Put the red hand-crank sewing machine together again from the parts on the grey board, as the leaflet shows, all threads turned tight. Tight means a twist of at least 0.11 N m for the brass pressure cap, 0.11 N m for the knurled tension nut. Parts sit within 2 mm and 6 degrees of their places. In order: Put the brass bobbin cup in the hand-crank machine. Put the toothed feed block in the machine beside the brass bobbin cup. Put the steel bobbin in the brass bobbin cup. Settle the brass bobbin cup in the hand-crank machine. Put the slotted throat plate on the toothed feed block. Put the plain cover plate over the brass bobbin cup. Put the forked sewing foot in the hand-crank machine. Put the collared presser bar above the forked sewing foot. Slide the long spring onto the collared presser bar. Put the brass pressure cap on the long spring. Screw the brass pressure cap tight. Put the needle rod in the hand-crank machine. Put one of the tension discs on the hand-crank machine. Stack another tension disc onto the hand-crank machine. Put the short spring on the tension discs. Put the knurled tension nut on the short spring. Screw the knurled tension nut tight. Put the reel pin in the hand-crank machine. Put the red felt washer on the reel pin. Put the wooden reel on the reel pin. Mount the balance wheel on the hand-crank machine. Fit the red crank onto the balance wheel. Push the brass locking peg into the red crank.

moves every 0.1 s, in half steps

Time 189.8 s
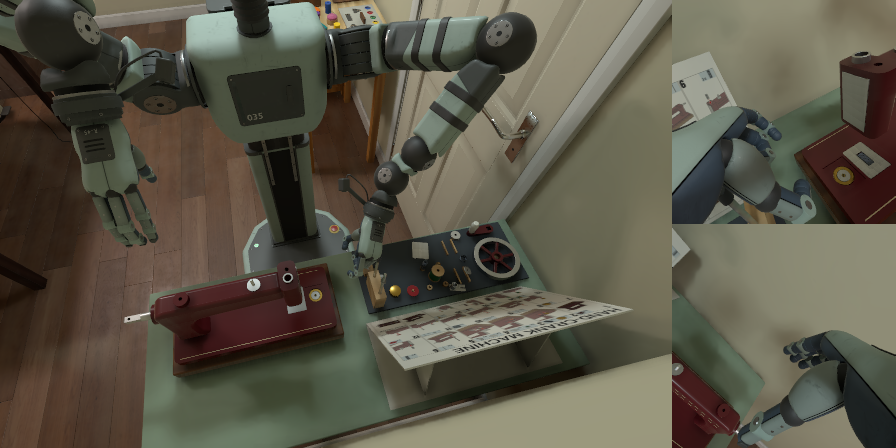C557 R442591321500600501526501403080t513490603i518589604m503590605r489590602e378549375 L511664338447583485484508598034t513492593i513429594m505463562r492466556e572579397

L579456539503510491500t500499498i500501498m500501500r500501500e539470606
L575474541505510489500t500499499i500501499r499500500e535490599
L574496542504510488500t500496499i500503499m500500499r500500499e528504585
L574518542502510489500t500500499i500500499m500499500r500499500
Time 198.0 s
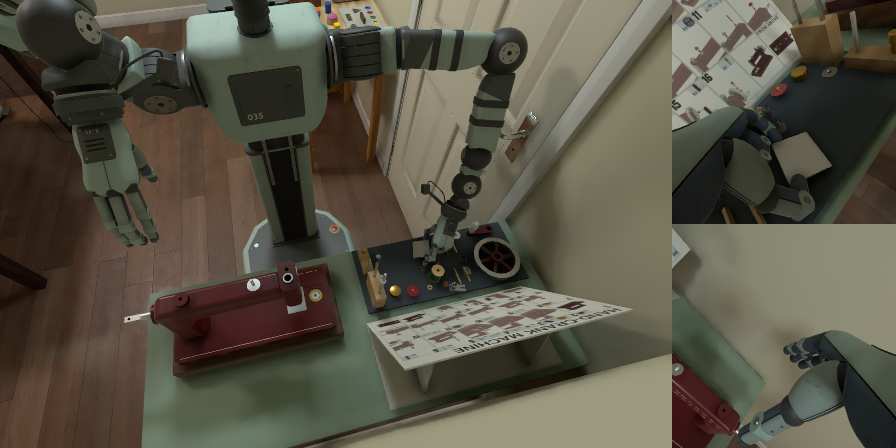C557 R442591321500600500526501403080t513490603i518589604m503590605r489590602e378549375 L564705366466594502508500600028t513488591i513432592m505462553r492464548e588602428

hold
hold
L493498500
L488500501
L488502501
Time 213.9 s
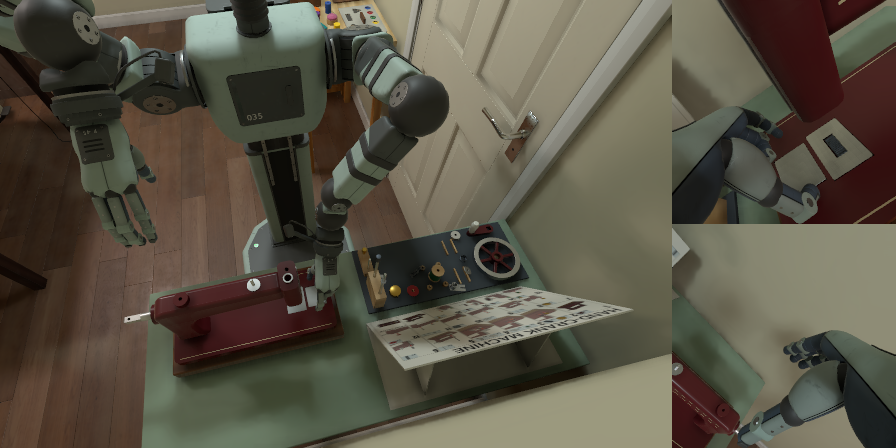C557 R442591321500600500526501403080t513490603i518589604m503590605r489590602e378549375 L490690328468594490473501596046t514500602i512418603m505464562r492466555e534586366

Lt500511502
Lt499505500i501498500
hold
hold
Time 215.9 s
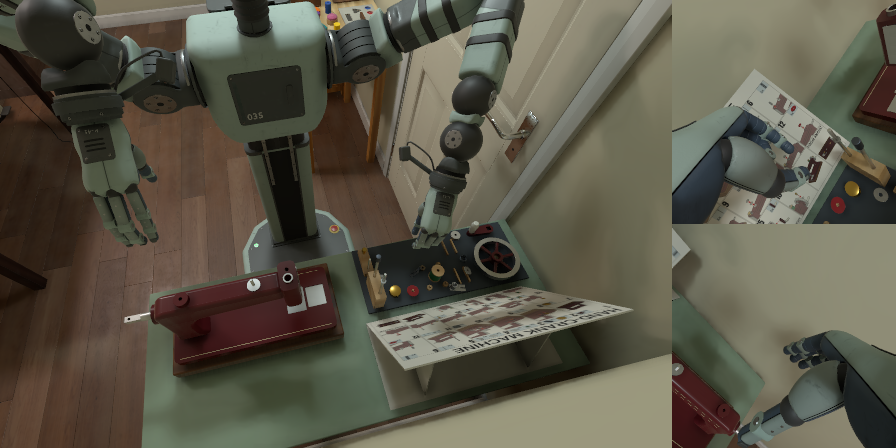C557 R442591321500600500526501403080t513490603i518589604m503590605r489590602e378549375 L546647341482598498513505599010t513477604i513445605m505463562r492466555e576566425

L581548528500528486500t500494499i500505499m500500499r500500499
L574562525500528486500t500499500i500501500m500500501r500500501
L565572519498528487500t500501500i500498500r500500501
L561578512498528487500m500500501
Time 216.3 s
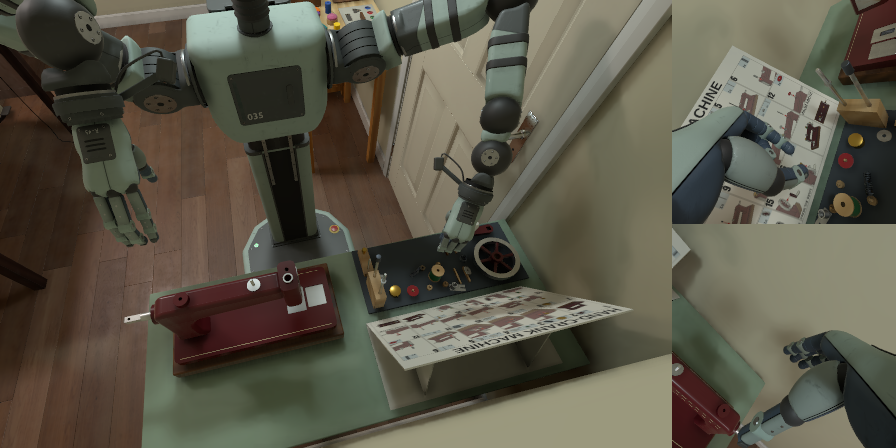C557 R442591321500600500526501403080t513490603i518589604m503590605r489590602e378549375 L562662346492600500535503594009t513476604i513446605m505463562r492466556e581575428

L556586508499526488500e515544468
L549588501498522489500
L544588490496520491500
L538586484497516492500
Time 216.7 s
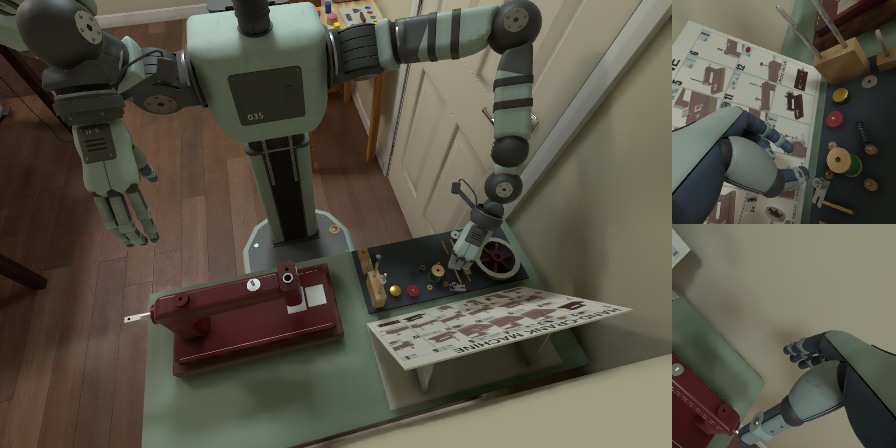C557 R442591321500600500526500403080t513490603i518589604m503590605r489590602e378549375 L574681345499600499550501586011t513477604i513444605m505463562r492466556e584585419

L528578481499510496500
L520566479
L514548481499500498500
L508534487499500498500
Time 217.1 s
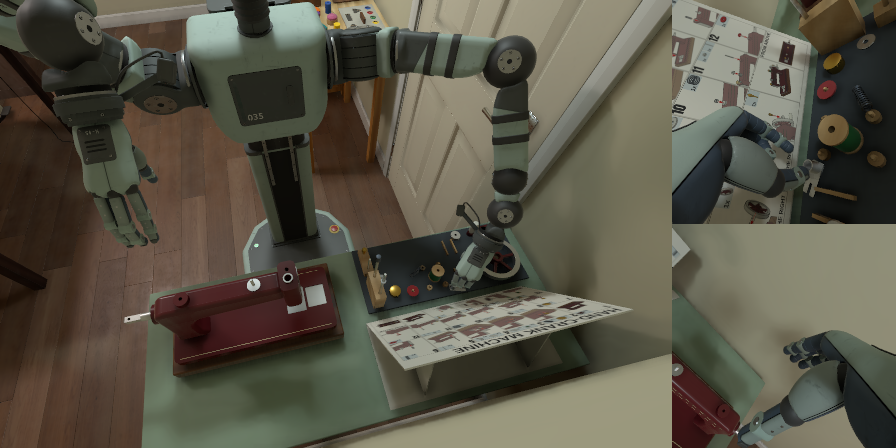C557 R442591320500600500526501403080t513490603i518589604m503590605r489590602e378549375 L579695340501600500553500585011t513477604i513444605m505463562r492466556e583595408

L503516493
L499504498
hold
hold
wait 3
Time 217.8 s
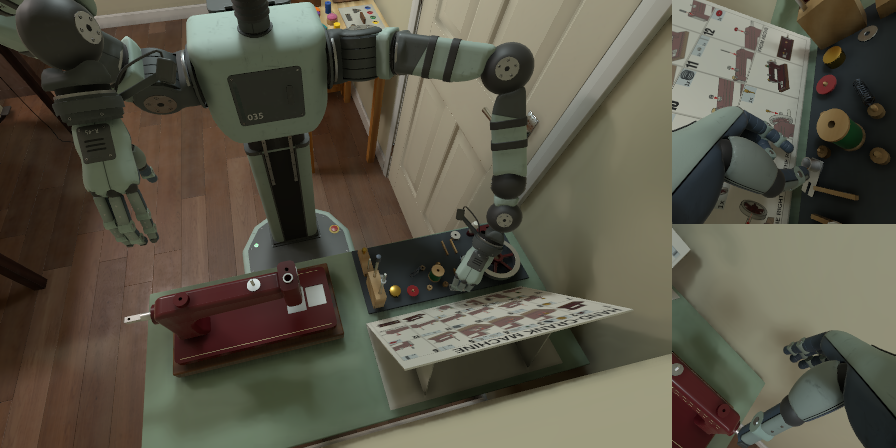C557 R442591321500600500526501403080t513490603i518589604m503590605r489590602e378549375 L579697340501600499553500585011t513477604i513444605m505463562r492466556e583597406

L496496501
hold
L497498502
hold
hold
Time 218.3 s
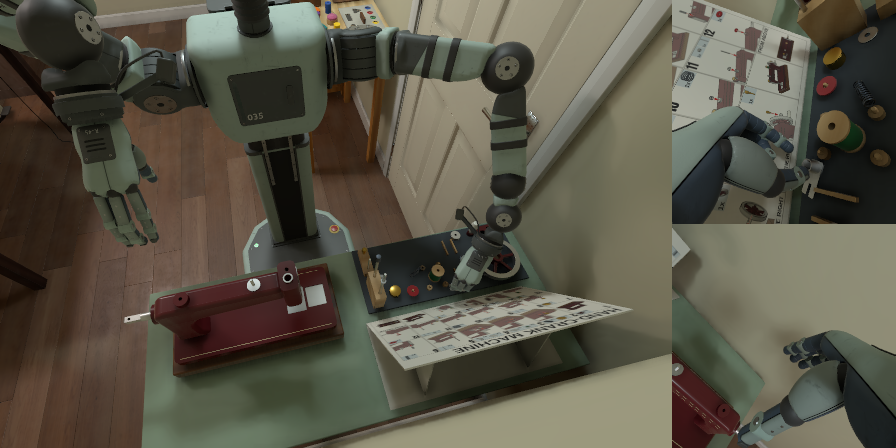C557 R442591321500600500526501403080t513490603i518589604m503590605r489590602e378549375 L579696340501600499553500585011t513477604i513444605m505463562r492466556e583596406

L499508503
L502518503
L501520502
L499520503
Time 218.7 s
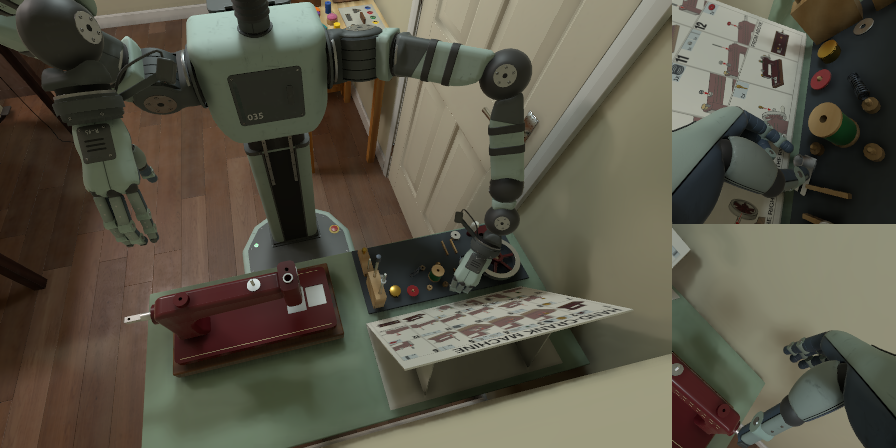C557 R442591321500600500526501403080t513490603i518589604m503590605r489590602e378549375 L579700340501600499553500585011t513477604i513444605m505463562r492466556e582599405

L498516501498500501500
L498512501
hold
L498500501
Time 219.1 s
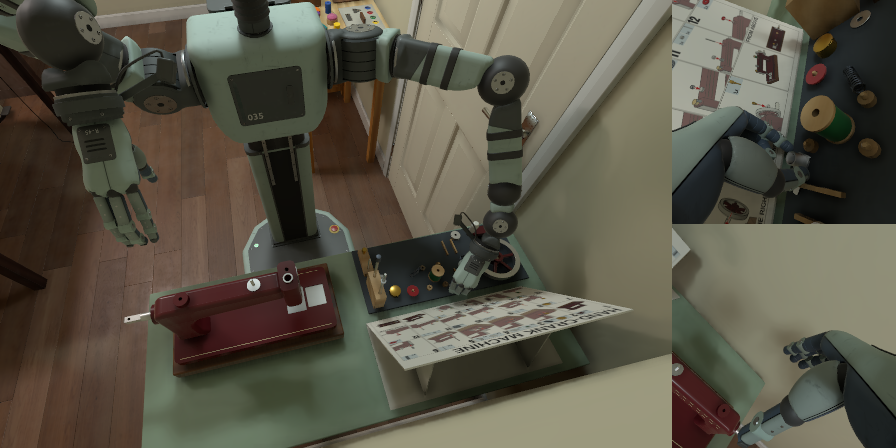C557 R442591321500600500526501403080t513490603i518589604m503590605r489590602e378549375 L579703340500600499553501585011t513477604i513444605m505463562r492466556e582602404

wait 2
Lt500498500
Lt500495500i500503500
hold
Lt500495500i500504500
Lt500496500i500504500
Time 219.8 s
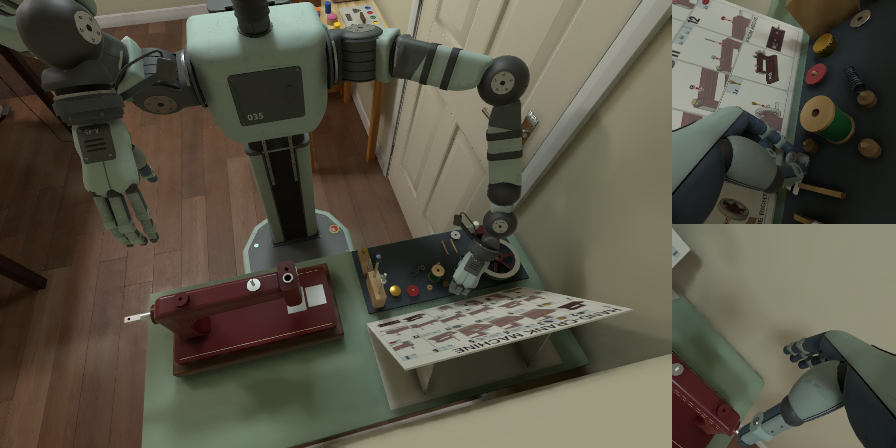C557 R442591321500600500526501403080t513490603i518589604m503590605r489590602e378549375 L579703340500600499553501585005t513473604i513447605m505463562r492466556e582602404

Lt500496500i500504500
Lt500499500i499500500
Lt500498499i500502499m500500499r500500499
Lm500500498r500500498
Lt500496499i501504499
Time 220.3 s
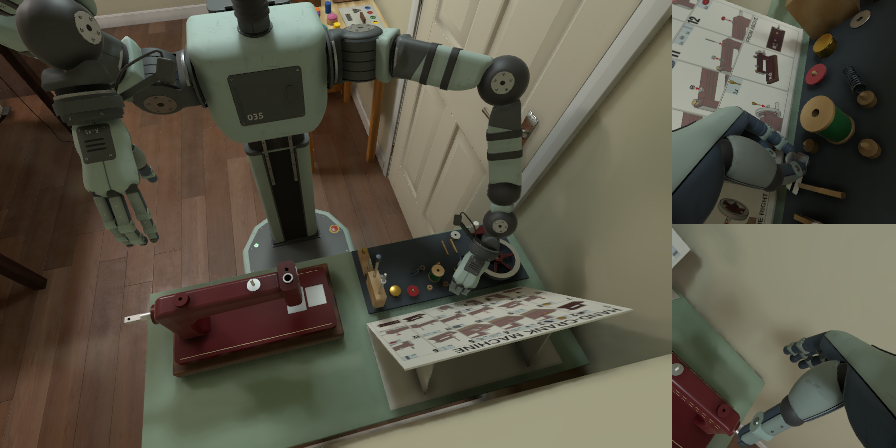C557 R442591321500600500526501403080t513490603i518589604m503590605r489590602e378549375 L579703340500600499553501585003t513472604i513448605m505463562r492466555e582602404

Lm500500498r500500498
hold
Lr500499499
Lt500494499i500505499m500500499
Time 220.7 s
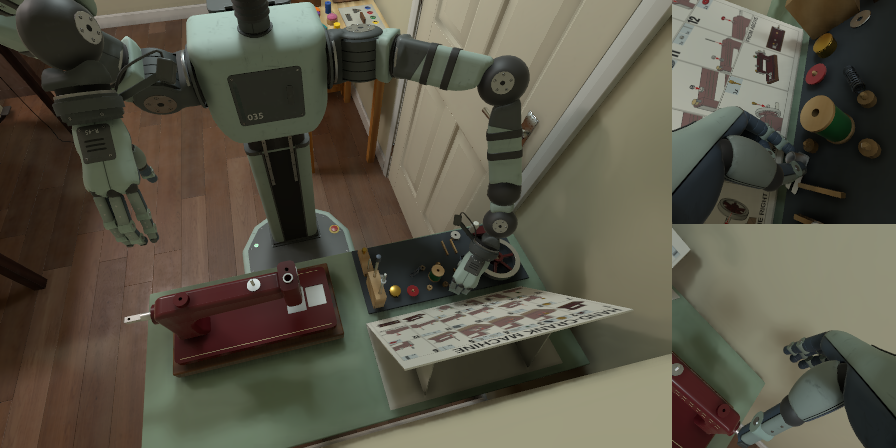C557 R442591321500600500526501403080t513490603i518589604m503590605r489590602e378549375 L579703340500600499553501585003t513471605i513449605m505463560r492466553e582602404

Lt501493498i501506498m500500498r500499498
Lm500500497
Lr500500498
Lm500500498r500500498
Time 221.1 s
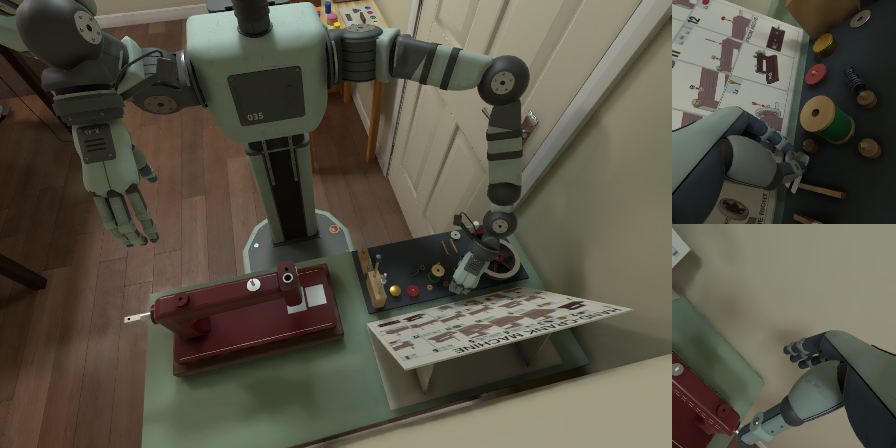C557 R442591321500600500526501403080t513490603i518589604m503590605r489590602e378549375 L579703340500600499553501585002t513470604i514449605m505463557r492465551e582602404

Lm500500498
hold
L498496501
L498484501
L497470502
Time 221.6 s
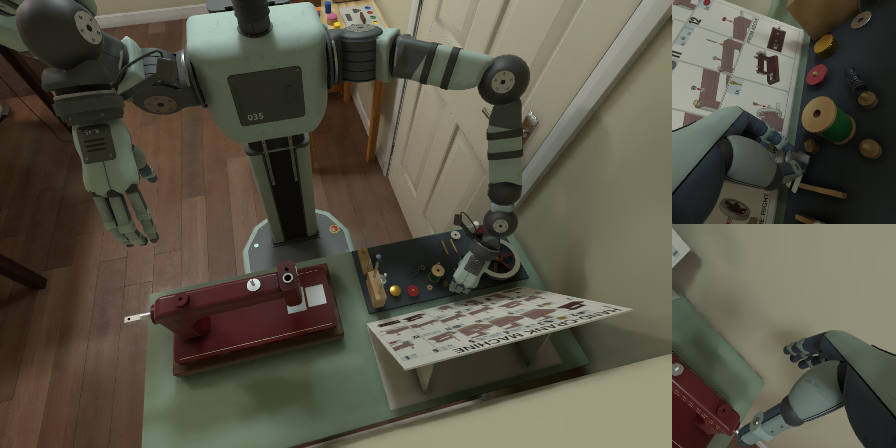C557 R442591321500600500526501403080t513490603i518589604m503590605r489590602e378549375 L579702340500600499553501585002t513470604i514449605m505463555r492465550e582601405

L494456502500498500500
L488444501502496499500
L477428498502494499500e502452528
L463418496500492500500
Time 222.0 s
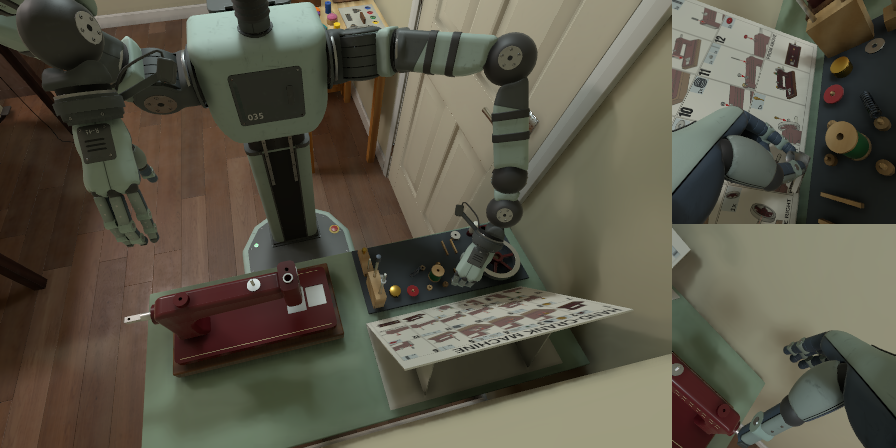C557 R442591321500600500526501403080t513490603i518589604m503590605r489590602e378549375 L577690339501600499550500586002t513470604i514449605m505463555r492465550e583592409

L448416494500488500500
L437418492500486500500
L427422488500486500500
L423430489500486500500
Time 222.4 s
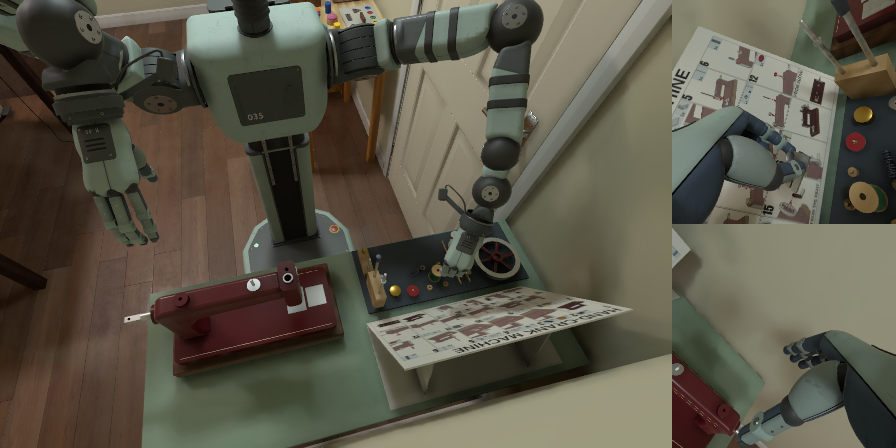C557 R442591321500600500526501403080t513490603i518589604m503590605r489590602e378549375 L564672337500600499541501591002t513470604i514449605m505463555r492465550e581580414

L418434489500484500500
L416438489500484500500
L411444489502484499500
L407448490500482500500
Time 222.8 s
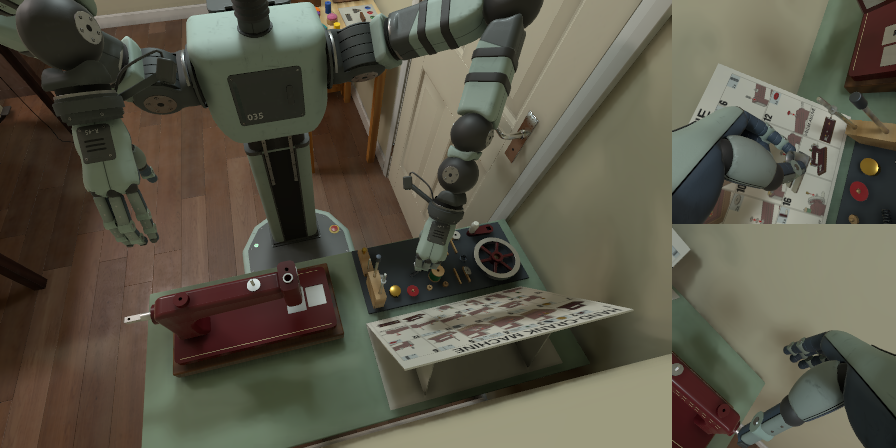C557 R442591321500600500526501403080t513490603i518589604m503590605r489590602e378549375 L545658334501600499530501595002t513470604i514449605m505463555r492465550e574569411

L405458494500482500500e450456461
L404466497500482500500
L410486498500484500500
L415506499500486500500
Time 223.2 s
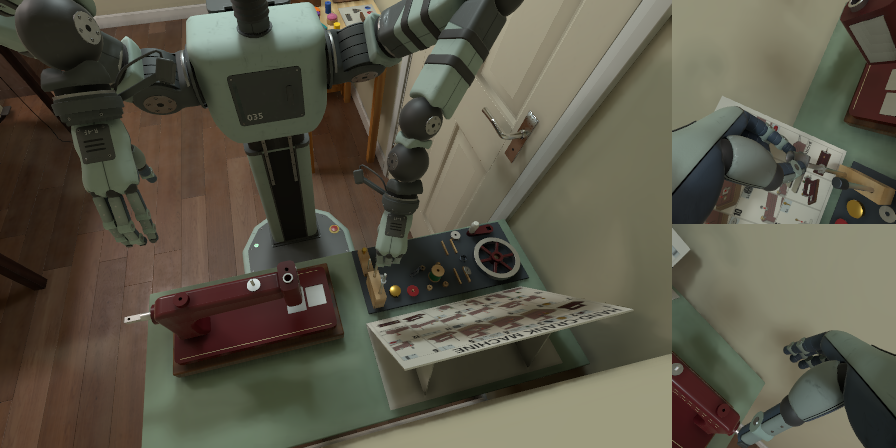C557 R442591321500600500526501403080t513490603i518589604m503590605r489590602e378549375 L525652333502600499517501599002t513470604i514449605m505463555r492465550e561559401

L421530500500486500500
L424552498498484501500
L427570496499484503500
L433578494498484501500
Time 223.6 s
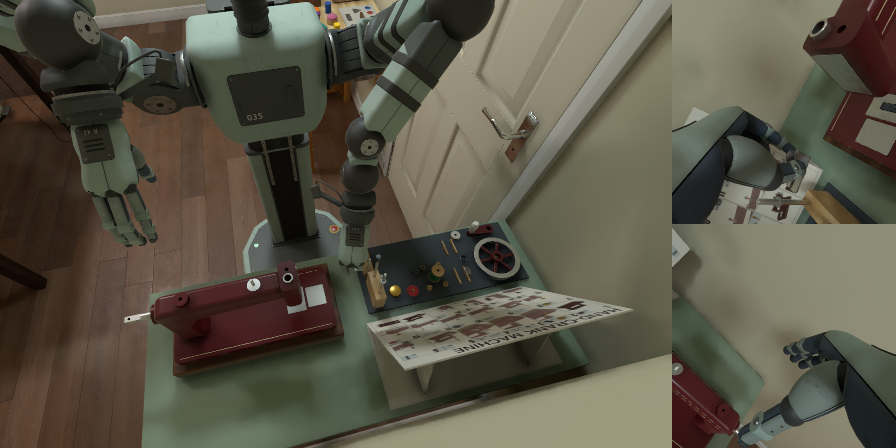C557 R442591321500600500526501403080t513490603i518589604m503590605r489590602e378549375 L508663331501600499505501600002t513470604i514449605m505463555r492465550e544561384

L441582491500486500500
L448582491500488500500e430570431
L457574493498490501500
L465562494498492501500
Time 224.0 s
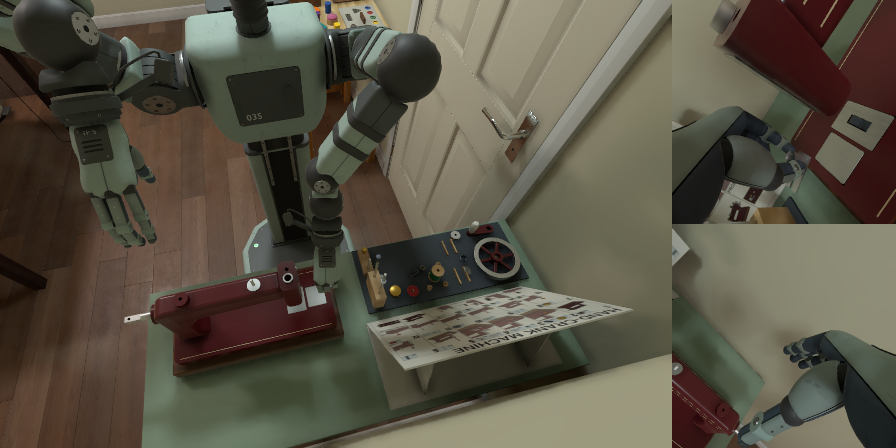C557 R442591320500600501526501403080t513490603i518589604m503590605r489590602e378549375 L495681329501600499496501600002t513470604i514449605m505463555r492465550e527574369

L476548497
L482536498500498500500t502494498i500506499
L490518499500498500500
hold
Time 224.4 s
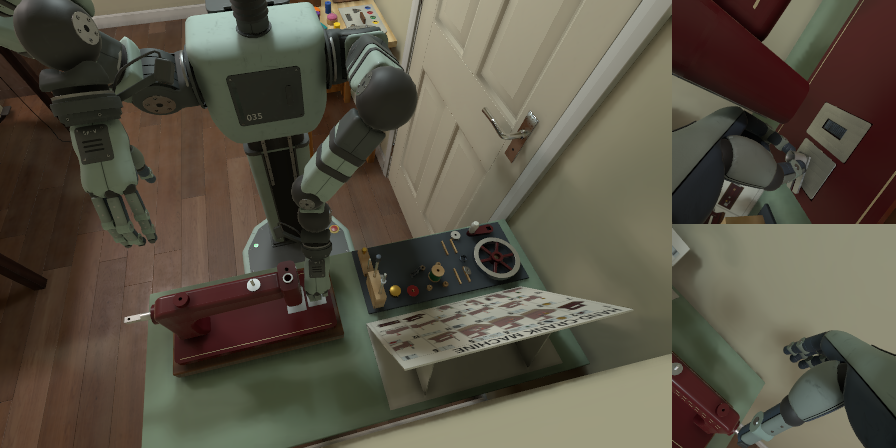C557 R442591320500600500526501403080t513490603i518589604m503590605r489590602e378549375 L491689328501600499493501600002t514470604i513448606m505463555r492465550e521582365

hold
hold
hold
hold
L504500502
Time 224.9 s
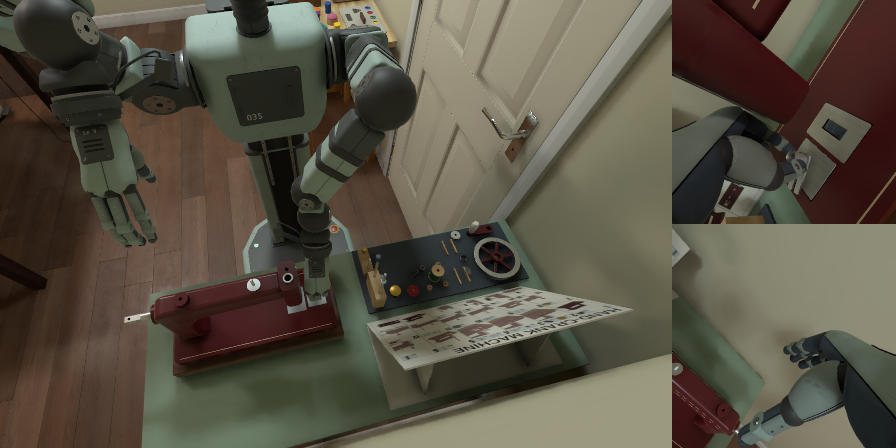C557 R442591321500600500526501403080t513490603i518589604m503590605r489590602e378549375 L491689328501600499493501600002t514470604i513448606m505463555r492465550e521582365

hold
hold
L502498503
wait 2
L501500502499500498500t499494499i501507498
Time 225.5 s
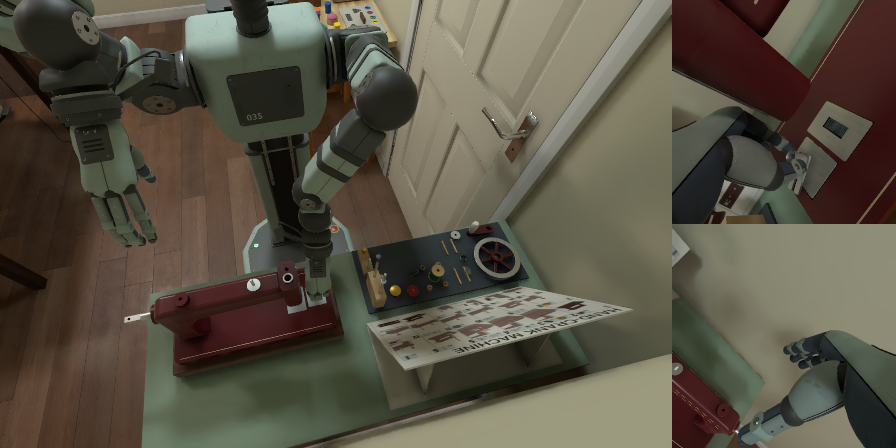C557 R442591321500600501526501403080t513490603i518589604m503590605r489590602e378549375 L492689328501600499493501600002t514470604i513448606m505463555r492465550e522582365

L501502504496500498500
L501502504496500498500
L501502504496500498500
L501502504
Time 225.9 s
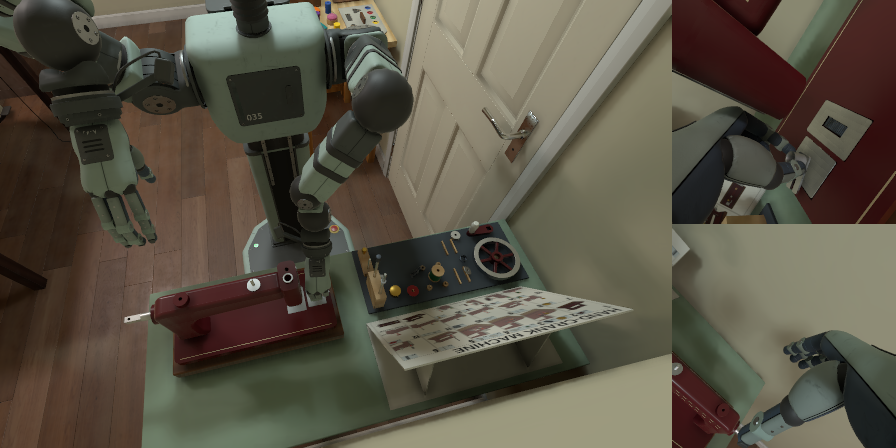C557 R442591320500600501526501403080t513490603i518589604m503590605r489590602e378549375 L492690328503600496493504600002t512470605i513449606m505463555r492465550e520583364

L501502504496500498500
hold
L501500504496500498500
L501502504
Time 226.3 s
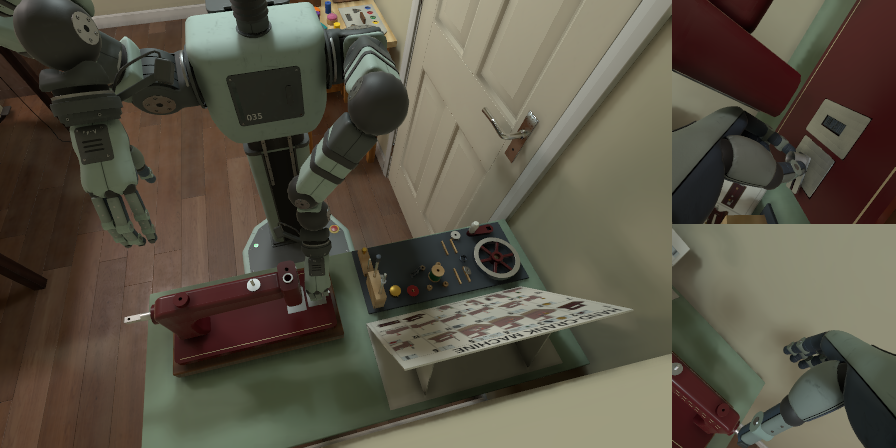C557 R442591320500600501526501403080t513490603i518589604m503590605r489590602e378549375 L492690328505600494493507600002t512470605i513449606m505463555r492465550e518584364

L501502504498500497500
L502502503
L501504504497500499500
L501504504
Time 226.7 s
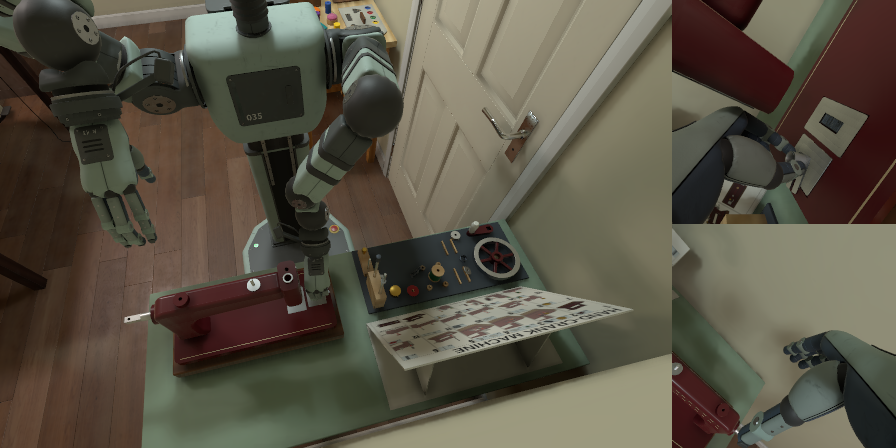C557 R442591320500600501526501403080t513490603i518589604m503590605r489590602e378549375 L492691328506599492493508599002t512470605i513449606m505463555r492465550e517585363

L502504503
L501498502
hold
hold
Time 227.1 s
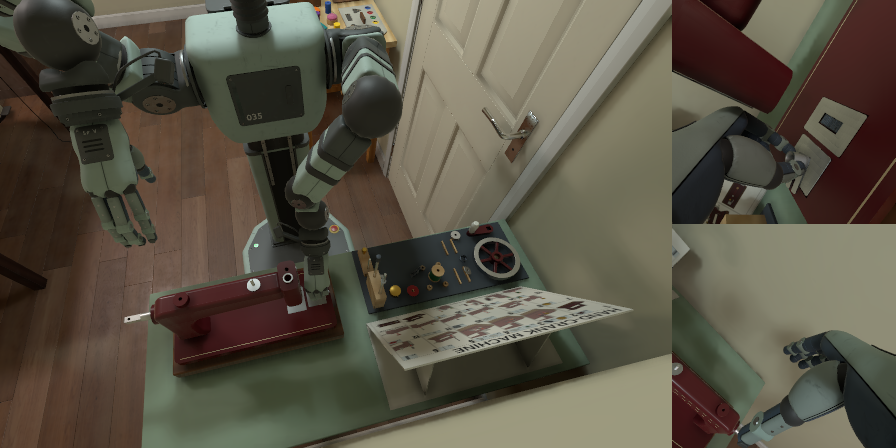C557 R442591321500600500526501403080t513490603i518589604m503590605r489590602e378549375 L491691328506599492494508599002t512470605i513449606m505463555r492465550e516585363

hold
hold
hold
L500492507500498500500
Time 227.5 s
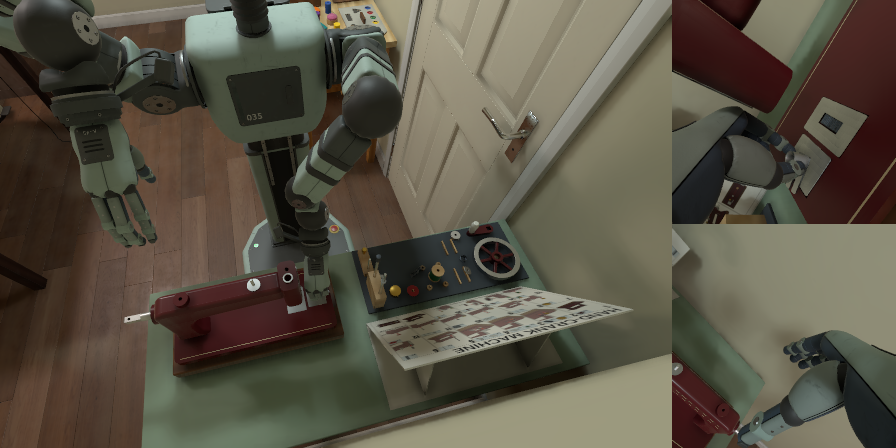C557 R442591321500600501526501403080t513490603i518589604m503590605r489590602e378549375 L491691328506599492493508599002t512470605i513449606m505463555r492465550e516585363

L499486510500496500500t502494498
L499488510500492500500
L500494507500490500500
L499498506500488500500
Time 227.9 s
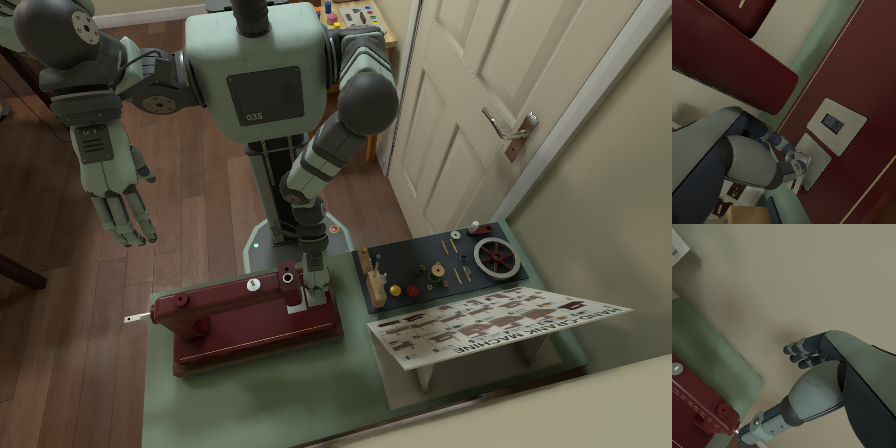C557 R442591321500600500526501403080t513490603i518589604m503590605r489590602e378549375 L491689330507599493488508599002t513470605i513449606m505463555r492465550e514584364

L499498506498488501500
L500498507498488501500
L502500506500488500500
L502500506500488500500e493512497
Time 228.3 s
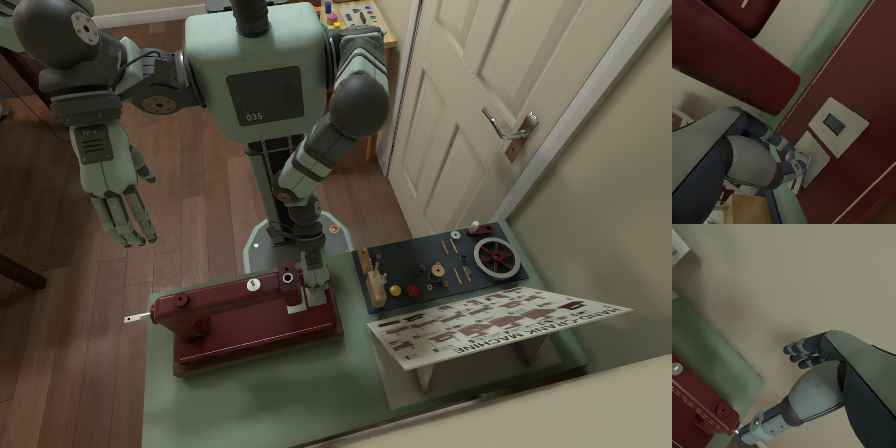C557 R442591320500600501526501403080t513490603i518589604m503590605r489590602e378549375 L491689331507600493479509597002t513470605i513449606m505463555r492465550e511585364

L500498507500486500500e499516496
L499498506500486500500
L499498506500488500500e499516496
L500500507500488500500
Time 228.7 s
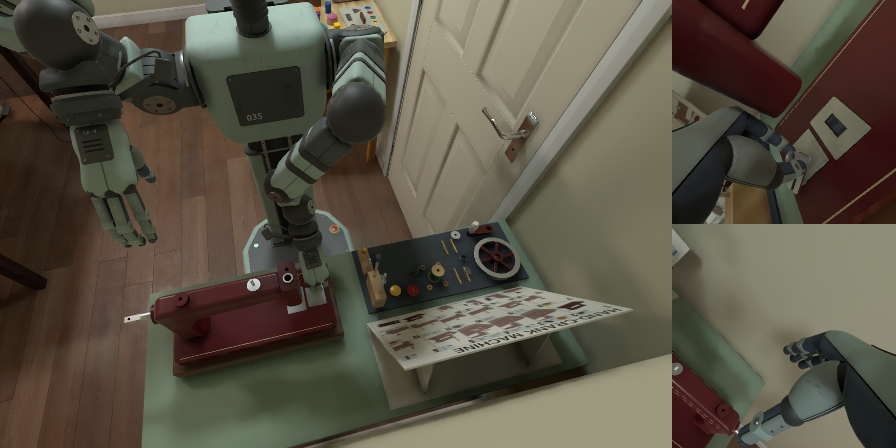C557 R442591320500600500526501403080t513490603i518589604m503590605r489590602e378549375 L491689332507600494469508595002t513470605i513449606m505463555r492465550e511588363

L502500506500488500500
L499498506500488500500
L500498507500488500500
L500500507500488500500
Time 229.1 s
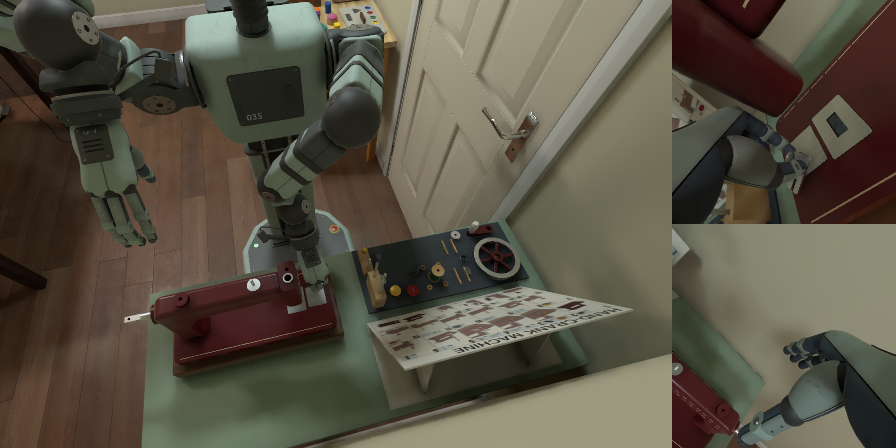C557 R442591321500600500526501403080t513490603i518589604m503590605r489590602e378549375 L490689333508600494460508591002t513470605i513449606m505463555r492465550e508589362

L500500507500488500500
L499498506500488500500
L499498506500488500500e482500502
L502500506500488500500t499494498
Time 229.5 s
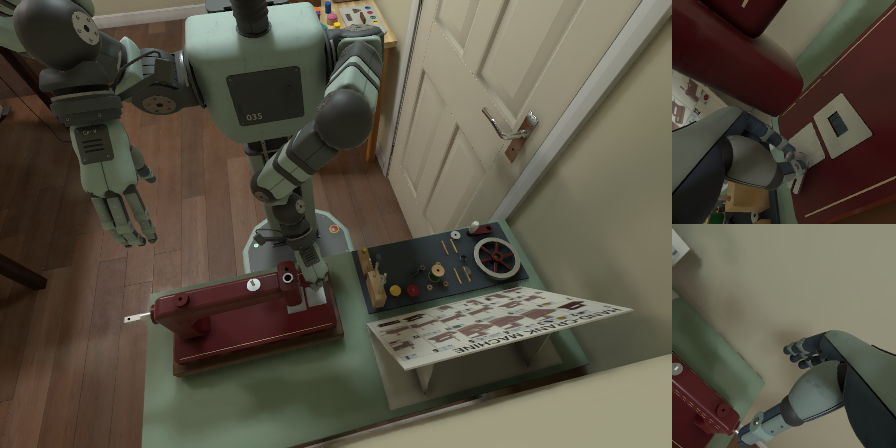C557 R442591320500600501526501403080t513490603i518589604m503590605r489590602e378549375 L490689333508600495452508587002t513470605i513449606m505463555r492465550e505590363

L502500506500488500500
L500498507500488500500
L499498506498488501500
L499498506500488500500
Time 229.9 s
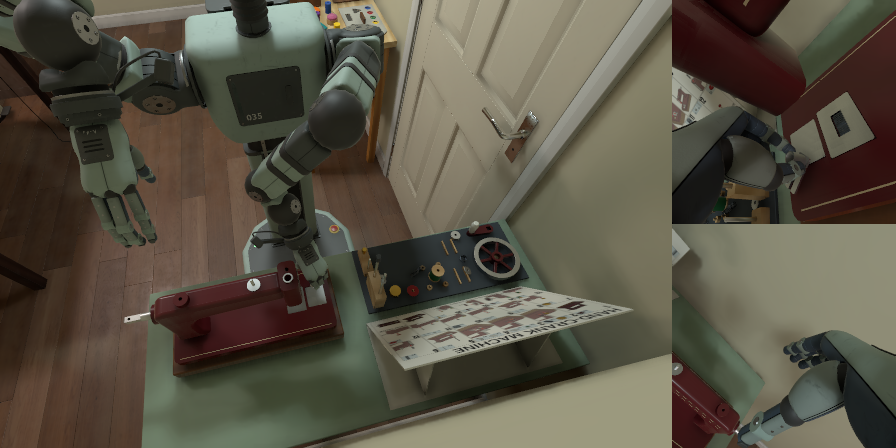C557 R442591320500600501526501403080t513490603i518589604m503590605r489590602e378549375 L490689334508600496444508582002t512470604i513449606m505463555r492465550e503591363

L500500507500488500500
L502500506500488500500
L502498506500488500500t502494499
L500498507500488500500
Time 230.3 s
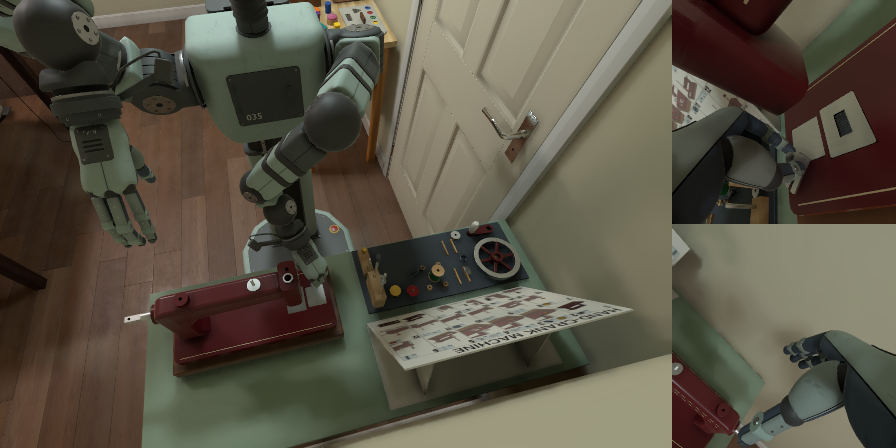C557 R442591320500600501526501403080t513490603i518589604m503590605r489590602e378549375 L490689335509600497436508577002t512470605i513449606m505463555r492465550e501592363

L499500506500488500500
L499500506500486500500
L500498507500488500500
L502500506500490500500
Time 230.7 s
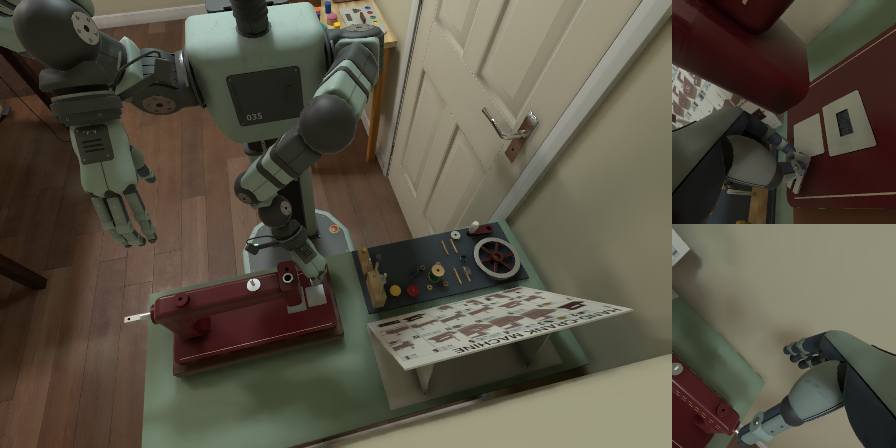C557 R442591320500600501526501403080t513490603i518589604m503590605r489590602e378549375 L489689336509600498429508570002t513471605i513449606m505463555r492465550e499593363

L501502504500492500500e489500502
L502506503e489502502
L501508502
hold
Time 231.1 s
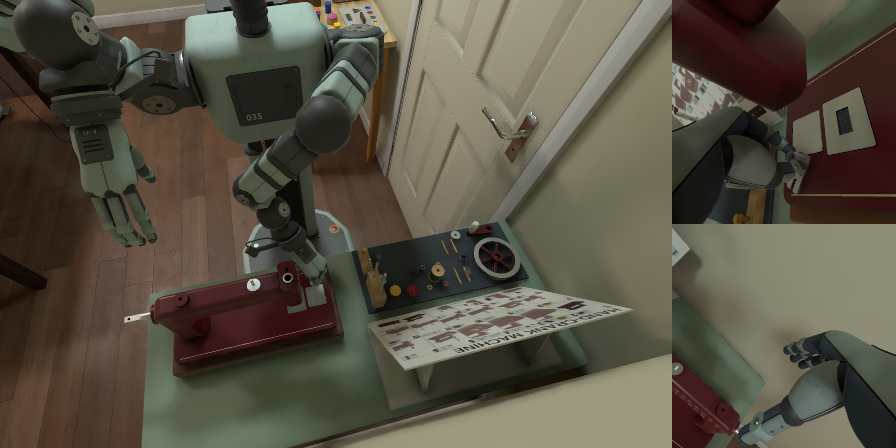C557 R442591321500600501526501403080t513490603i518589604m503590605r489590602e378549375 L489691336509600498427508568002t513471605i513449606m505463555r492465550e498594363

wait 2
Lt500497499i500503499
Lt499500500i500501500
Lt500501500i500499500
hold
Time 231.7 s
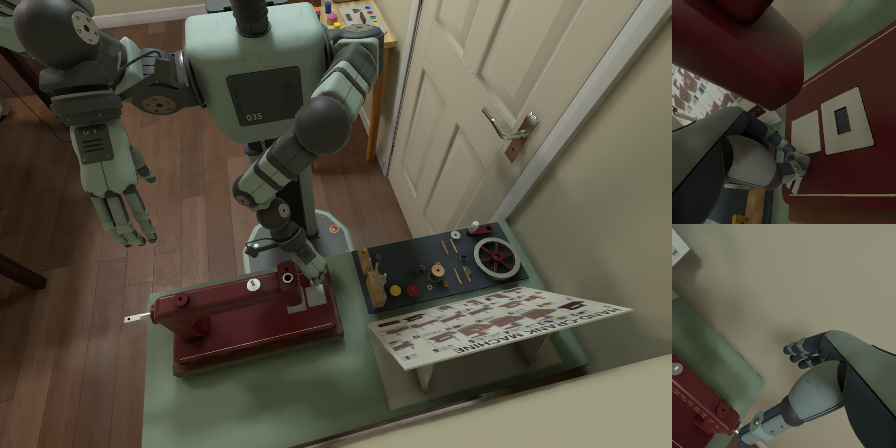C557 R442591321500600500526501403080t513490603i518589604m503590605r489590602e378549375 L489691336509600498427508568003t512472605i513448606m505463555r492465550e498594363

Lt501501500i500499500
Lt501501500i500499500
Lt500505500i499495500
Lt500509500i500492500m500500502r500501503
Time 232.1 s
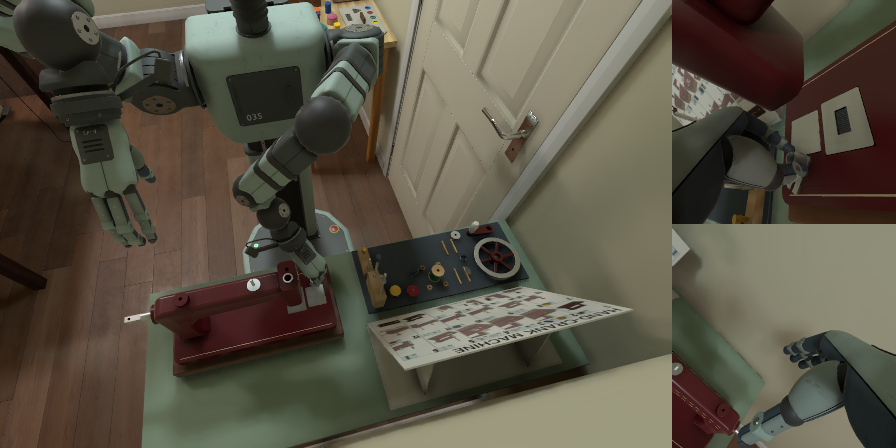C557 R442591321500600500526501403080t513490603i518589604m503590605r489590602e378549375 L489691336509600498427508568006t513473605i513446606m505463555r492465550e498594363

Lt500509499m500500503r500501504
Lt500506499m500500504r500501505
Li500499499m500500505
hold
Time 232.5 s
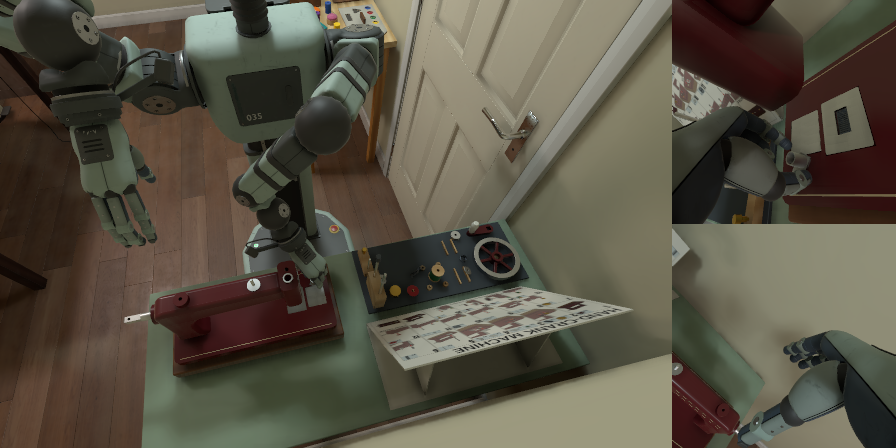C557 R442591320500600501526501403080t513490603i518589604m503590605r489590602e378549375 L489691336509600498427508568018t513482604i513439606m506463559r492466554e498594363

L502492503
L502480503
L502476503497502502500m500500501
L502480503496504505500
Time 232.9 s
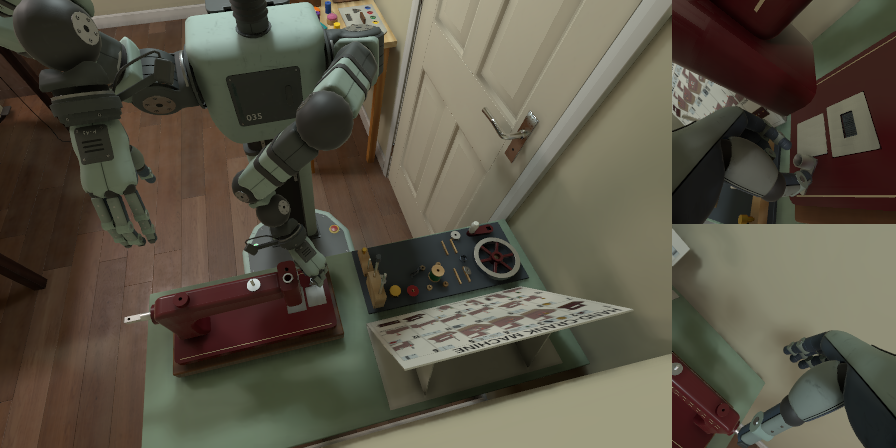C557 R442591320500600501526501403080t513490603i518589604m503590605r489590602e378549375 L489688337508600497427508568018t513482604i513440605m506463562r492466555e499591364

L502484503495508511500
L504486502494514516500
L504484502493518519500
L505484504492520524500
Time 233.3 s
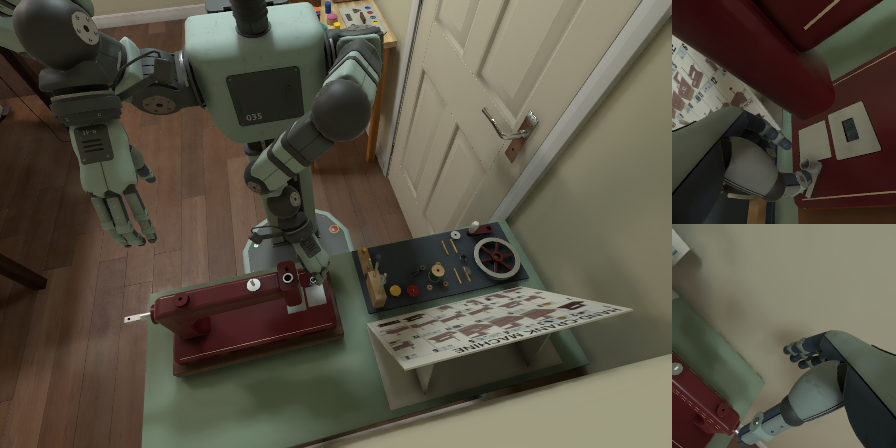C557 R442591320500600501526501403080t513490603i518589604m503590605r489590602e378549375 L489684336497600493434504575018t513482604i513440605m506463562r492466555e506586364

L505482504491522526500
L505484504489522527500
L504486502490524528500
L506486501492524527500
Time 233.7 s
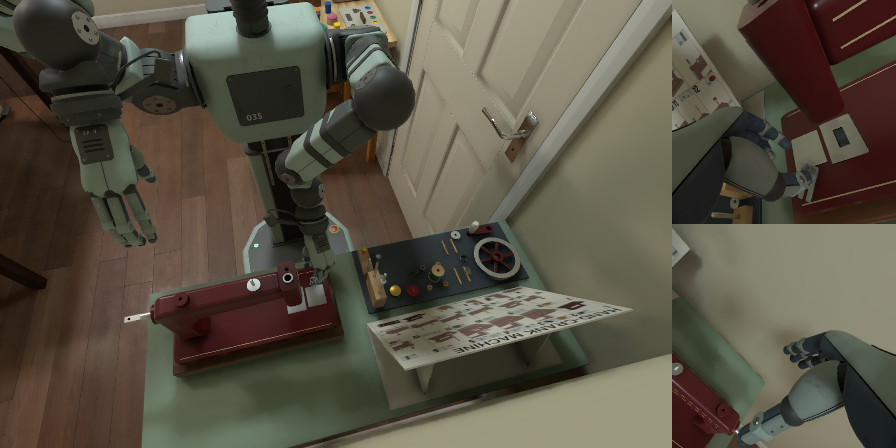C557 R442591321500600501526501403080t513490603i518589604m503590605r489590602e378549375 L489681336476596488448497585018t513482604i513440605m506463562r492466555e524582365

L507488500491522526500
L509490499489522527500
L508494497490524528500
L508500494490524528500
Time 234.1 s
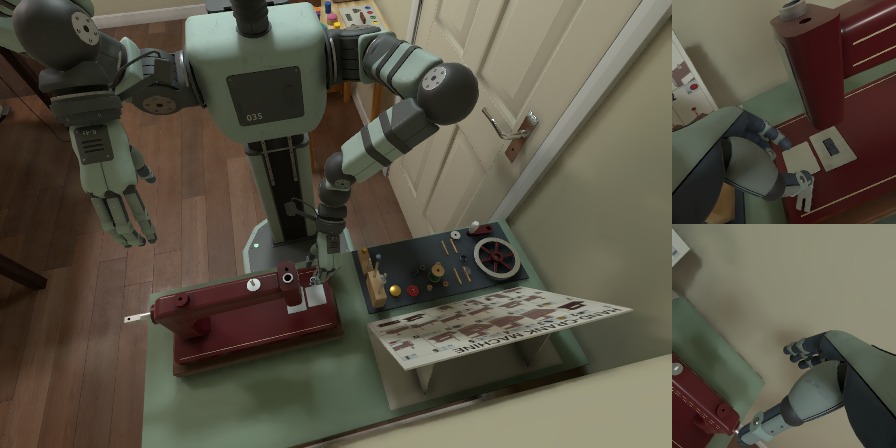C557 R442591320500600501526501403080t513490603i518589604m503590605r489590602e378549375 L490679335455588487464495593018t513482604i513440605m506463562r492466555e550586372

L508506494490522528500
L508510497490524528500
L504514499489524527500
L501516502491522526500
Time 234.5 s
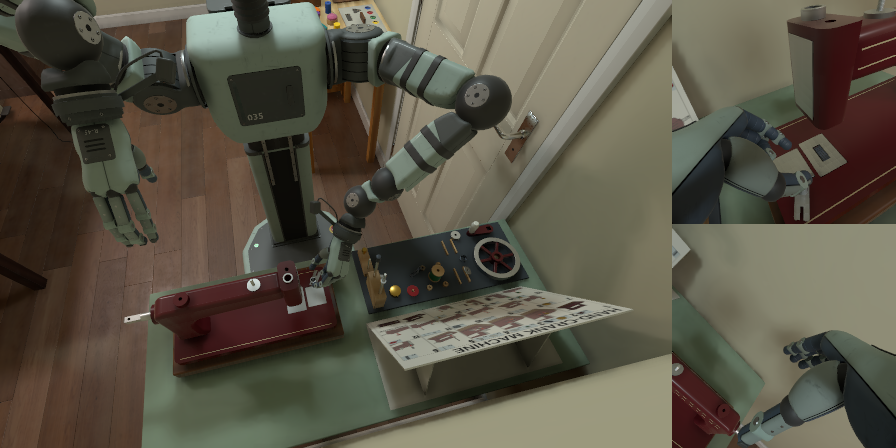C557 R442591321500600500526501403080t513490603i518589604m503590605r489590602e378549375 L491681334436576491482497598018t513482604i513440605m506463562r492466555e567598383

L501516504491520523500
L502514506491516518500
L500514507494512513500
L498516508497508509500
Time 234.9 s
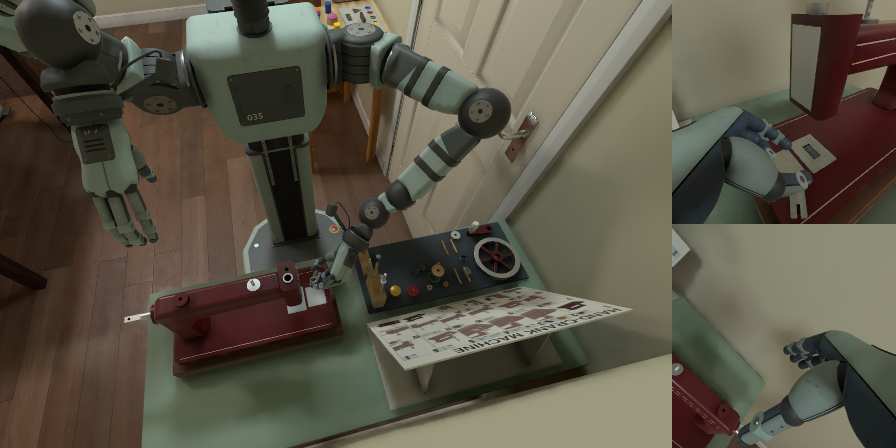C557 R442591321500600500526501403080t513490603i518589604m503590605r489590602e378549375 L491684335426567495495501600018t513482604i513440605m506463562r492466555e571607386

L497512507
L498504504
hold
hold
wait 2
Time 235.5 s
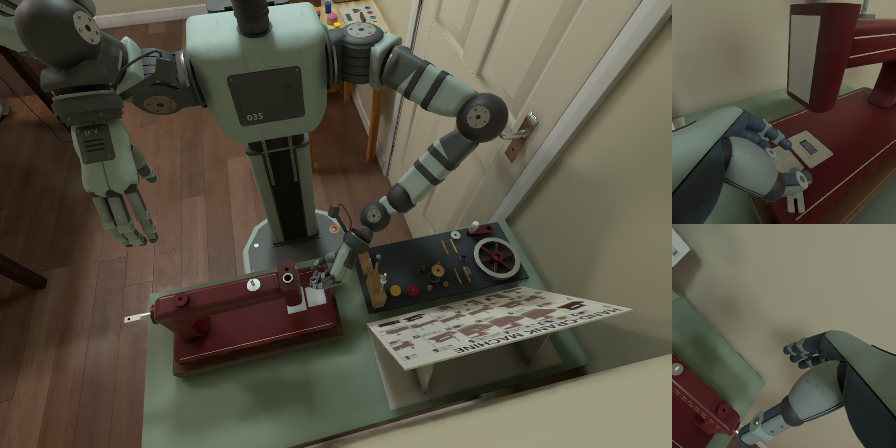C557 R442591321500600500526501403080t513490603i518589604m503590605r489590602e378549375 L491686336424565496496502600018t513482604i513440605m506463562r492466555e571609387

L497500502
L496500501
hold
hold
hold
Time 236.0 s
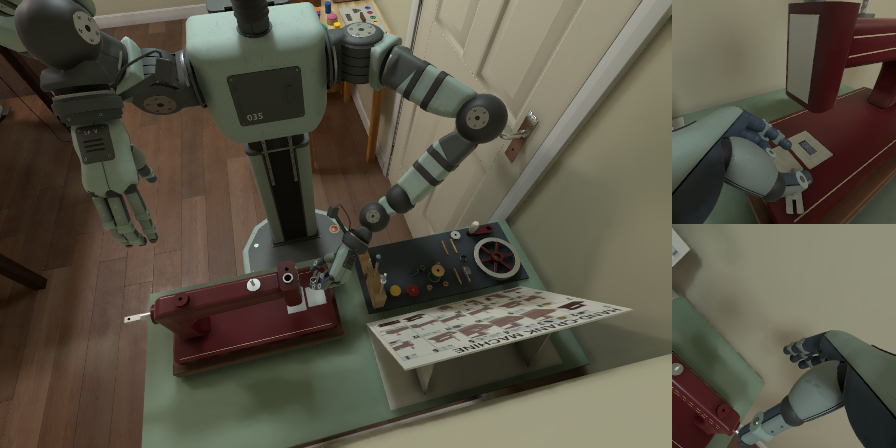C557 R442591321500600500526501403080t513490603i518589604m503590605r489590602e378549375 L490686336424565496496502600018t513482604i513440605m506463562r492466555e571609386

L502506506503500501500
L503514508
L502518506503500501500
L498518504
